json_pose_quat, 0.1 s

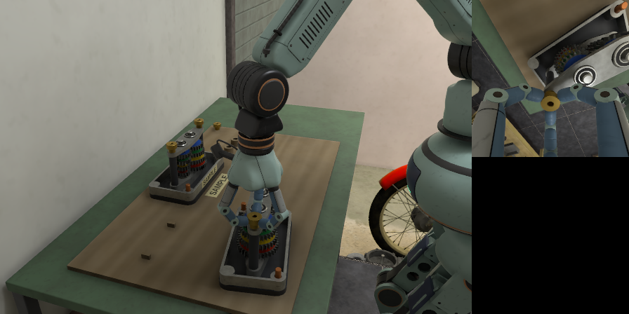R 370 399 908, 1 0 -100, -79 -61 0, 23, tips 0 -19 133, 17 10 133, -17 10 133. Base. Camera 197 990 1353, 30 -84 -45, -94 -33 -1
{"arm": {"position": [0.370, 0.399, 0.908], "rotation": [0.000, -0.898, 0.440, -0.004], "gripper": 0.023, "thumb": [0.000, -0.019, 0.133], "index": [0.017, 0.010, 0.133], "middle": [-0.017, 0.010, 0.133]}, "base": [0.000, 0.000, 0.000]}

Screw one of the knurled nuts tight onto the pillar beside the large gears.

{"arm": {"position": [0.371, 0.399, 0.907], "rotation": [0.000, -0.842, 0.539, -0.004], "gripper": 0.007, "thumb": [0.000, -0.013, 0.128], "index": [0.008, 0.005, 0.126], "middle": [-0.007, 0.004, 0.126]}}
